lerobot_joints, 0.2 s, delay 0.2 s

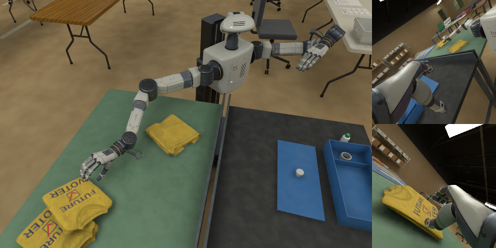R joints 89 110 -102 63 -14 -33 113, 227 -1009 880, 16 -79 -59, 12 -58 81, 59, tips 15 12 125, 21 84 125, 4 88 125, -12 86 121, -28 88 109. L joints 93 49 -51 97 132 -80 -30, 450 121 1069, -1 -39 -92, 3 92 -39, 96, tips 15 12 123, 21 -104 125, 4 -107 126, -12 -107 122, -28 -105 102. Torso joints 473. Camera 908 -1055 1769, -54 44 -71, 64 77 0
{"right_j1.pos": 89.5, "right_j2.pos": 109.9, "right_j3.pos": -102.3, "right_j4.pos": 62.6, "right_j5.pos": -13.9, "right_j6.pos": -32.6, "right_j7.pos": 112.7, "right_grip.pos": 62, "right_thumb_x.pos": 15.2, "right_thumb_y.pos": 12.2, "right_thumb_z.pos": 124.6, "right_index_x.pos": 21.1, "right_index_y.pos": 84.4, "right_index_z.pos": 125.4, "right_middle_x.pos": 3.9, "right_middle_y.pos": 88.4, "right_middle_z.pos": 125.4, "right_ring_x.pos": -12.5, "right_ring_y.pos": 86.5, "right_ring_z.pos": 121.3, "right_little_x.pos": -27.7, "right_little_y.pos": 88.2, "right_little_z.pos": 109.4, "left_j1.pos": 93.0, "left_j2.pos": 48.7, "left_j3.pos": -51.1, "left_j4.pos": 96.9, "left_j5.pos": 132.5, "left_j6.pos": -79.6, "left_j7.pos": -29.8, "left_grip.pos": 100, "left_thumb_x.pos": 15.0, "left_thumb_y.pos": 12.1, "left_thumb_z.pos": 122.8, "left_index_x.pos": 20.8, "left_index_y.pos": -104.0, "left_index_z.pos": 124.8, "left_middle_x.pos": 4.1, "left_middle_y.pos": -106.6, "left_middle_z.pos": 125.5, "left_ring_x.pos": -12.3, "left_ring_y.pos": -107.0, "left_ring_z.pos": 121.9, "left_little_x.pos": -28.0, "left_little_y.pos": -104.5, "left_little_z.pos": 102.1, "t1.pos": 473.5}

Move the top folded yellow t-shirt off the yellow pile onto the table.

{"right_j1.pos": 91.1, "right_j2.pos": 108.8, "right_j3.pos": -106.2, "right_j4.pos": 60.7, "right_j5.pos": -16.7, "right_j6.pos": -32.5, "right_j7.pos": 117.2, "right_grip.pos": 65, "right_thumb_x.pos": 15.4, "right_thumb_y.pos": 8.1, "right_thumb_z.pos": 124.6, "right_index_x.pos": 21.3, "right_index_y.pos": 85.9, "right_index_z.pos": 125.7, "right_middle_x.pos": 4.0, "right_middle_y.pos": 85.8, "right_middle_z.pos": 125.4, "right_ring_x.pos": -12.6, "right_ring_y.pos": 86.6, "right_ring_z.pos": 121.2, "right_little_x.pos": -27.6, "right_little_y.pos": 88.2, "right_little_z.pos": 109.4, "left_j1.pos": 93.0, "left_j2.pos": 48.6, "left_j3.pos": -51.1, "left_j4.pos": 96.9, "left_j5.pos": 132.5, "left_j6.pos": -79.6, "left_j7.pos": -29.8, "left_grip.pos": 100, "left_thumb_x.pos": 15.1, "left_thumb_y.pos": 12.0, "left_thumb_z.pos": 123.3, "left_index_x.pos": 20.8, "left_index_y.pos": -105.6, "left_index_z.pos": 123.8, "left_middle_x.pos": 4.1, "left_middle_y.pos": -106.5, "left_middle_z.pos": 125.6, "left_ring_x.pos": -12.4, "left_ring_y.pos": -107.0, "left_ring_z.pos": 121.9, "left_little_x.pos": -27.9, "left_little_y.pos": -104.0, "left_little_z.pos": 102.1, "t1.pos": 473.5}
